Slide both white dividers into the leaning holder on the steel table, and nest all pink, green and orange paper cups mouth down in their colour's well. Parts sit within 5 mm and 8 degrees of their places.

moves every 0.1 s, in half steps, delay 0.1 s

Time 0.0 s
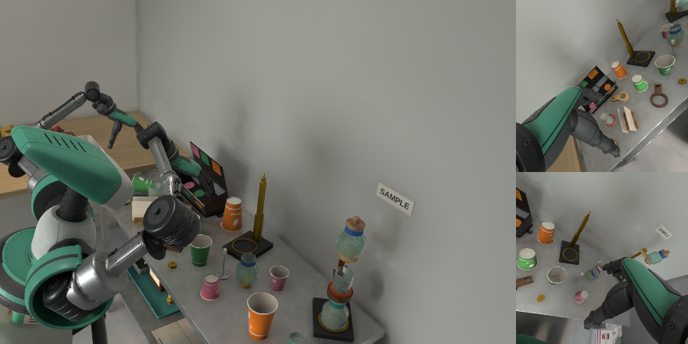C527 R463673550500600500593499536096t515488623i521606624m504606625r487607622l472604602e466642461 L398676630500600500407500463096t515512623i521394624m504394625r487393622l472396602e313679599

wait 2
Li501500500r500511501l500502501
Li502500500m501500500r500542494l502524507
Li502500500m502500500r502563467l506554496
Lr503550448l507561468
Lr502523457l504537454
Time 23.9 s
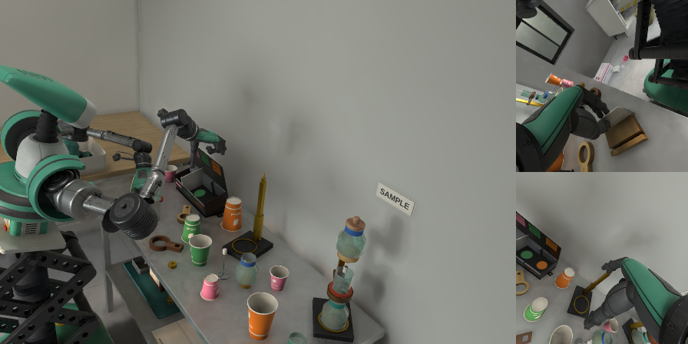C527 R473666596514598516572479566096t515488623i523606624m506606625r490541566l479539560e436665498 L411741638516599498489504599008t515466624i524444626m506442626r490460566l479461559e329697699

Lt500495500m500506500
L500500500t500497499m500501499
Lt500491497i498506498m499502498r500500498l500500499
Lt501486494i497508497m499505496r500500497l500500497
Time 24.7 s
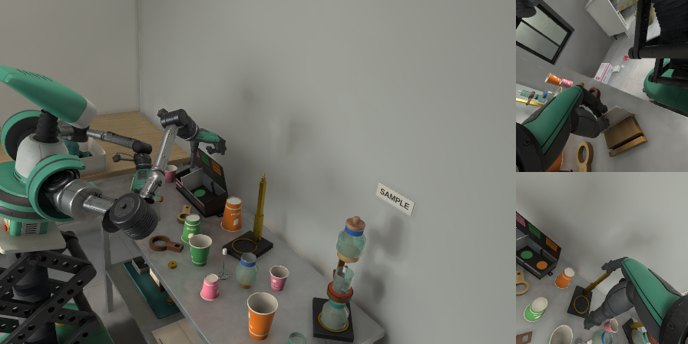C527 R473666596514598516572479566096t515488623i523606624m506606625r490541566l479539560e436665498 L411742638516599498489504599000t515462624i524448625m506447624r490460563l479461556e329697699

Lr500500497l500499498
hold
L500488500i496508497r500499497l500500498
L500468500
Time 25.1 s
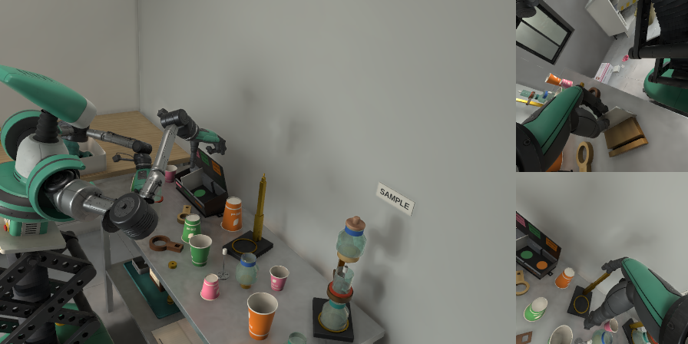C527 R473666596514598516572479566096t515488623i523606624m506606625r490541566l479539560e436665498 L411742638516599498489504599000t515462624i525449625m507447625r490460559l479460554e329697699

L502452501r500499498l500499498e503476506
L504444502500498500500
L514442507501494498500
L528442515502488496500r500499499l500499499
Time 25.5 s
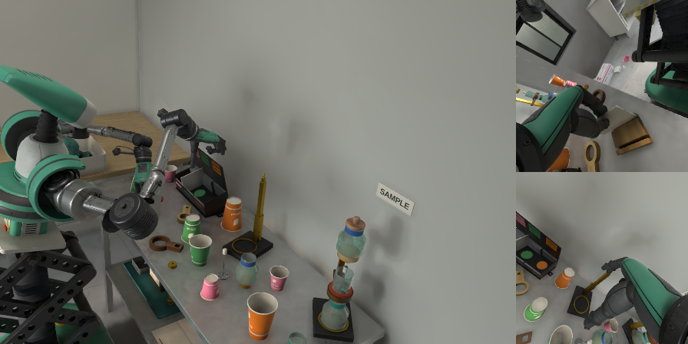C527 R473666596514598516572479566096t515488623i523606624m506606625r490541566l479539560e436665498 L412732638516599498488504599000t515462624i523448626m507447625r490459557l478459552e330692700

L548450525504480493500
L565464536506472489500
L574476540507468486500
L575482541507466486500e520484497
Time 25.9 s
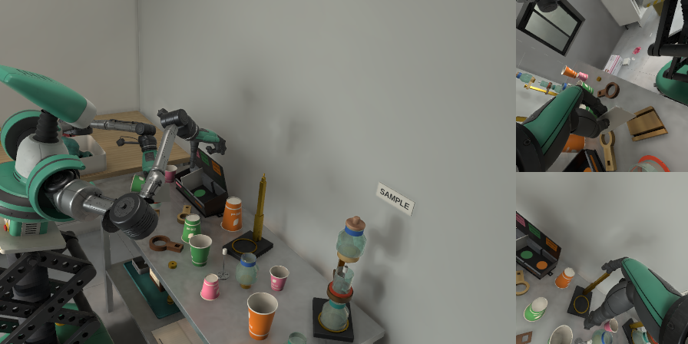C527 R473666596514598516572479566096t515488623i523606624m506606625r490541566l479539560e436665498 L423722645522597504472502596000t515462624i523448626m507447625r490458556l478458551e334689700

L576484540507466486500e522482496
L577486542507466486500e524486492
L579490543507468486500e528490490
L581496549507468486500e531494489
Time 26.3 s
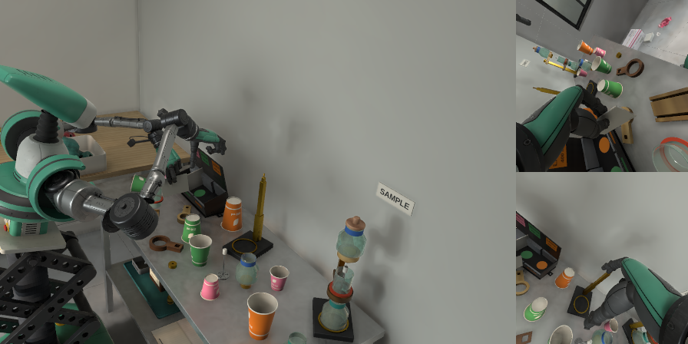C527 R473666596514598516572479566096t515488623i523606624m506606625r490541566l479539560e436664498 L440719654529595515450501586000t515462624i523448626m507447625r490458556l478458551e340685698

L576508553506474488500e529500488
L566520555505482491500
L548528550503490495500
L530530538
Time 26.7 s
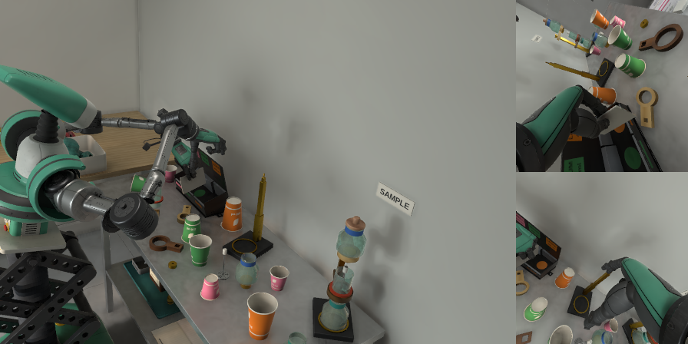C527 R473666596514598516572479566096t515488623i523606624m506606625r490541566l479539560e436665498 L453720665532592523437502578000t515462624i523448626m507447625r490458556l478458551e345686696

L517520524
L506510510501500498500
hold
hold
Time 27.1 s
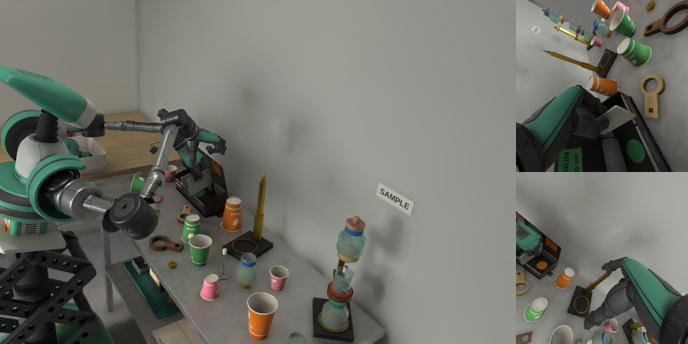C527 R473666596514598516572479566096t515488623i523606624m506606625r490541566l479539560e436665498 L458725670532591524436502576000t515462624i523448626m507447625r490458556l478458551e347688695

hold
L500506509496496498500
L500512518493492496500
L502510519
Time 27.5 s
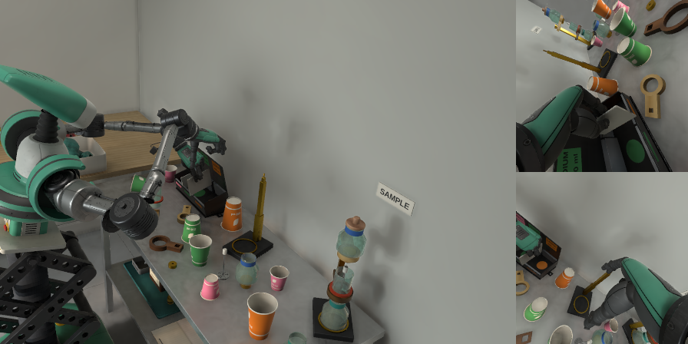C527 R473666596514598516572479566096t515488623i523606624m506606625r490541566l479539560e436665498 L458725671533591524435503576000t515462624i523448626m507447625r490458556l478458551e346688695

L503504511
L508500506
L510498507
L507496508499504497500
